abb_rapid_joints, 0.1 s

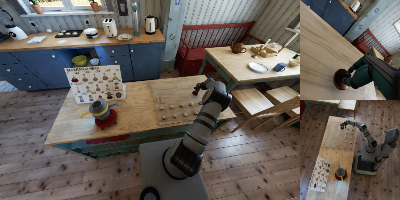R joints 45 58 9 66 18 24 -40, 560 -354 66, 0 0 -100, 95 -30 0, 3, tips 13 27 104, 13 49 105, 5 37 55. Torso joints 559. Base. Head -8 52. Camera 14 147 724, 61 -9 -79, -15 -99 0
MoveAbsJ [45.2,57.5,8.7,65.5,18.3,24.4,-40.1], vmax, fine, tool0;
g_MoveTo 3.5;
Set_thumb [13.1,26.8,104.2];
Set_index [13.5,48.7,105.4];
Set_middle [5.4,37.0,54.5];
Set_torso [559.2];
Set_base [0.0,0.0,0.0];
Set_head [-8.5,52.0];

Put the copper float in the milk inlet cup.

MoveAbsJ [44.7,54.5,9.4,69.2,18.3,23.8,-40.4], vmax, fine, tool0;
g_MoveTo 0.0;
Set_thumb [13.9,33.6,102.4];
Set_index [14.4,42.2,103.4];
Set_middle [5.4,37.0,54.3];
Set_base [0.0,0.2,0.0];
